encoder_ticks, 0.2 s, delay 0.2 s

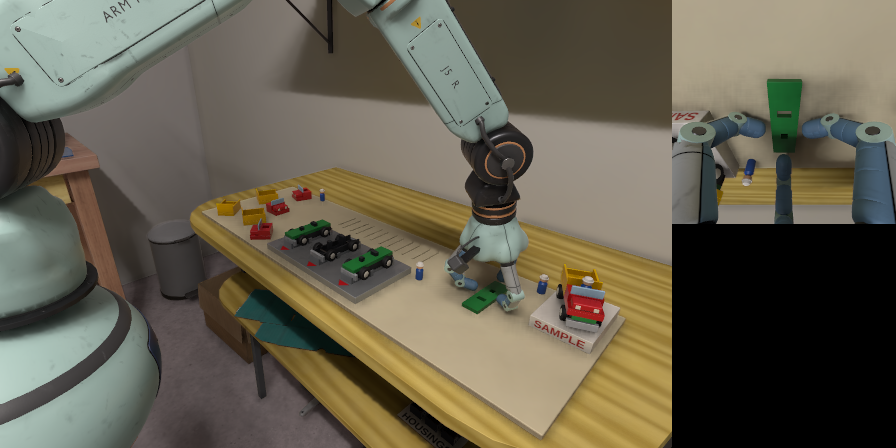R joints 28 48 87 18 28 -101, 541 -270 19, 23 -1 -97, 51 85 11, 44, tips 0 -30 133, 26 15 132, -26 15 132. Torso joints 290. Base. Camera -1 -508 384, 59 69 -41, 75 -66 -2
2363,2589,3042,2256,2366,900,44,0,-30,133,26,15,132,-26,15,132,290,0,0,2048

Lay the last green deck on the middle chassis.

2363,2598,3040,2261,2359,895,36,0,-23,133,21,12,132,-21,12,132,290,0,0,2048
